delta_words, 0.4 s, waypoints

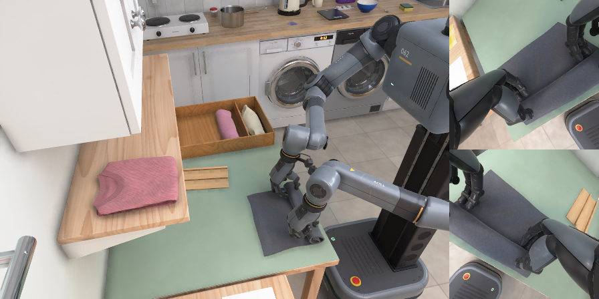R 194 832 761, 46 89 5, -88 46 -15, 29, tips 17 24 124, 26 70 125, 6 70 125, -13 40 67. L 222 832 600, 45 89 12, 87 -46 16, 30, tips 17 -23 123, 26 -70 125, 6 -70 125, -13 -40 67. Base. Camera 1699, -3 64 77, 100 5 0

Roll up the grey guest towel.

R right 7 up 16 away 1 tipnear 3 tipleft 15 open 8t500496500i500504500m500504500r500500500 L right 7 up 16 away 1 tipnear 3 tipleft 15 open 7t500503500i500496500m500496500r500500500 B500500500
